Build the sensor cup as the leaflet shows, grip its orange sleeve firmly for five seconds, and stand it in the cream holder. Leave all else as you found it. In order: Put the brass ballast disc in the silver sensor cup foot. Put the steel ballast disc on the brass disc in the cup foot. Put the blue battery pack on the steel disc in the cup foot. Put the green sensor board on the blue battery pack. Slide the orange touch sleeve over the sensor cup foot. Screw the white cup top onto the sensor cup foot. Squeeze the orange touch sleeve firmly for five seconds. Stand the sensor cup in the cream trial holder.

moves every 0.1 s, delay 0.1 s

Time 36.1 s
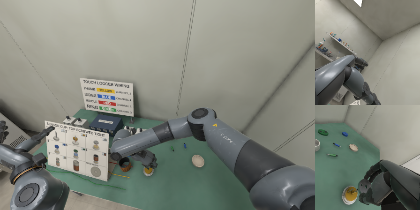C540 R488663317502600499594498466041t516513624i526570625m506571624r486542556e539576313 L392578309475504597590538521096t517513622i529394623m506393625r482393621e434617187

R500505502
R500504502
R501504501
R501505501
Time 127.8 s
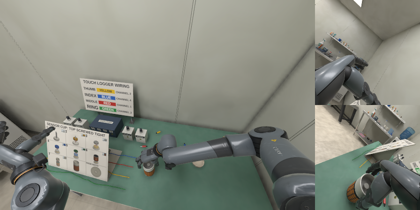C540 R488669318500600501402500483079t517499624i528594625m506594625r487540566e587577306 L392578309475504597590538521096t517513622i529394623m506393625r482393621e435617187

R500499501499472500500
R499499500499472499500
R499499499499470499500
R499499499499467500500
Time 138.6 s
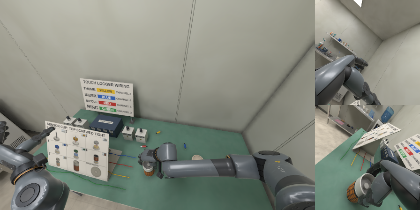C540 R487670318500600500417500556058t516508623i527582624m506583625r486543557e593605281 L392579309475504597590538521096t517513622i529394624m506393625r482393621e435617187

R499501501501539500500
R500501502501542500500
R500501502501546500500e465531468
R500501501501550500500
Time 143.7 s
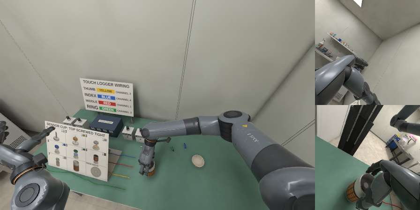C540 R488669317499600500478500402079t517499623i528594625m506594625r487540566e561578313 L392578309475504597590538521096t517513622i529394623m506393625r482393621e435617187

R500499500500447499500t500508501i500496501m500496500r500500499
R499499500500461498500t500501500i500499500m500499500r500500501e466498500
R500499500500483498500i500501500
R500499501500496499500r500500501
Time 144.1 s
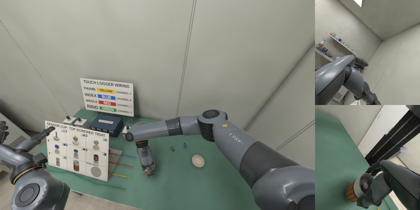C540 R489669318500600500533500405073t517502624i528592625m506592625r487540567e548577314 L392578309475504597590538521096t517513622i529394623m506393625r482393621e435617187

hold
Rt500501500m500499500
Rt500505500i500496500m500495500
hold
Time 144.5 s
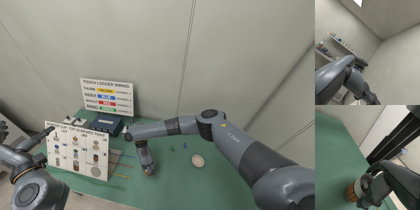C540 R488669318500600500533500406073t517502624i528592625m506591625r487540567e547577313 L392578309475504597590538521096t517513622i529394623m506393625r482393621e435617187

Rt500505500i500496500m500495500
Rt500505500i500496500m500495500
Rt500505500i500496500m500495500
Rt500499500i500496500m500495500
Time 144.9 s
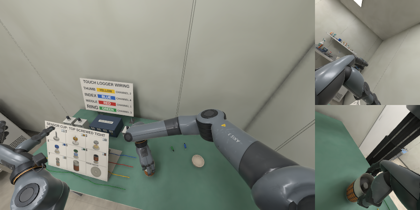C540 R488669318500600500533500406062t517507624i527586625m506585625r487540567e547577313 L392578309475504597590538521096t517513622i529394623m506393625r482393621e435617187

Rt500499500i500496500m500499500
Ri500495500
Rt500501500i500501500
Rt500509500i500498500m500496499r500500499
Rt501517500i500494500m500492499r500500497
Rt501522498i499490499m500490498
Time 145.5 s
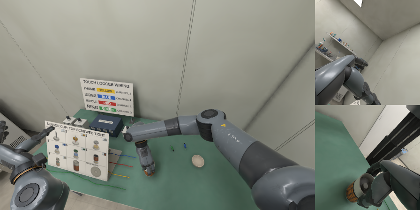C540 R488669318500600500533500406060t517508624i527585625m506584624r487540566e547577313 L392578309475504597590538521096t517513622i529394623m506393625r482393621e435617187

R500501499500505500500t501520498m500490498r500500497
R500502499500512500500t501520498i499489499m500489498r500500497
R500502499500524501500r500500497
R500502500500536501500r500500497e529500500
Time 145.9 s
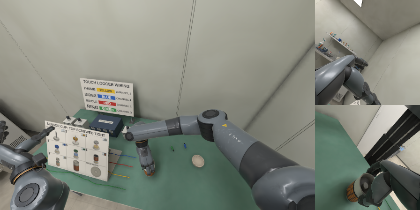C540 R488669318501600500520500402058t516508624i527583625m506583624r487540562e552578314 L392578309475504597590538521096t517513622i529394623m506393625r482393621e435617187

R500502500500543500500t502521498r500500497
R500502500500545500500
R500502500500543501500r500501497e539497495
R500502500500539501500
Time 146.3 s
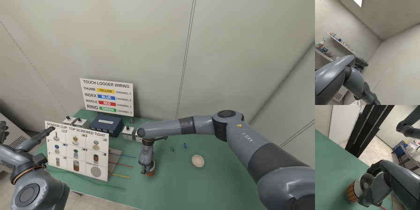C540 R488669318501600500451501413058t516508624i527583624m506583624r487541559e567577313 L392578309476504597590538521096t517513622i529394623m506393625r482393621e435617187

R500502500500534501500
R500502500500529501500r500501499e522493496
R500502500500525500500
R500502500500523500500
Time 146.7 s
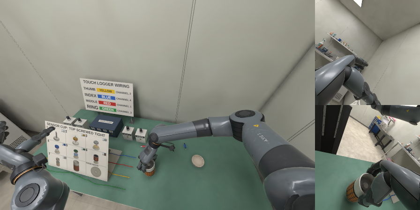C540 R488669318500600500420500440058t516508624i527583624m506583624r487542557e577574311 L392578309475504597590538521096t517513622i529394623m506393625r482393621e435617187

R500502500500522501500
R500502500501520501500
R500502500500514500500
R500501500500507500500
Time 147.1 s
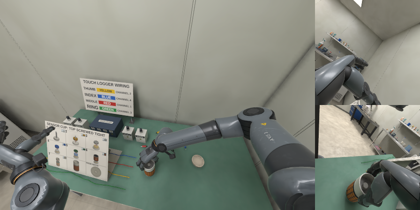C540 R488669318500600500405500467058t516508624i527583624m506583624r487542557e581572310 L392578309475504597590538521096t517513622i529394623m506393625r482393621e435617187

hold
hold
hold
hold
Re506513493
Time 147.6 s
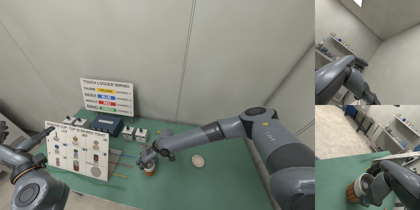C540 R488669318500600500404500471058t516508624i527583624m506583624r487542557e582571310 L392578309475504597590538521096t517513622i529394623m506393625r482393621e435617187

R500502500e510522488
Re509523487
Re507520488
hold
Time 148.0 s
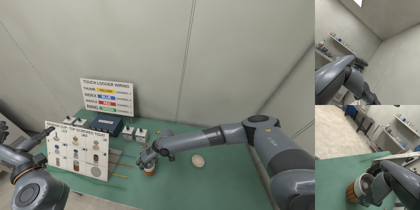C540 R488669318500600500404500471058t516508624i527583624m506583624r487542557e586580305 L392578309475504597590538521096t517513622i529394623m506393625r482393621e435617187

hold
R500500500
hold
hold
hold
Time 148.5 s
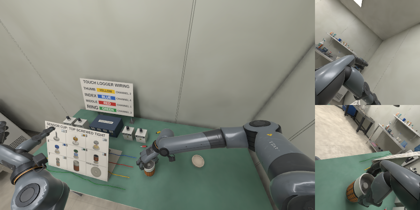C540 R488669318500600500404500471058t516508624i527583624m506583624r487542557e586581304 L392578309475504597590538521096t517513622i529394623m506393625r482393621e435617187

hold
Rt502512500i500495500m500494500
Rt500501500i500499500m500499500
Rt500499500i500501500m500501500
Rt500499500i500502500m500502500
Rt500499500i500502500m500502500
Rt500498500i500503500m500503500
Rt500495500i500505500m500505500r500499503
Rt500497500r500499505
Rm500503500r500500506
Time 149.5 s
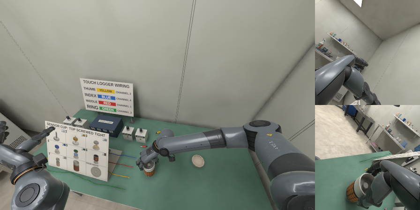C540 R488669318500600500404501471071t516502624i528590625m506589625r487541560e586581304 L392578309475504597590538521096t517513622i529394623m506393625r482393621e435617187

Rt501501500r500499506
R500500500500497500500t501497500i500504500m500505500r500499505
R501500500500489500500
R501500500499480500500t500498500i500502500m500502500
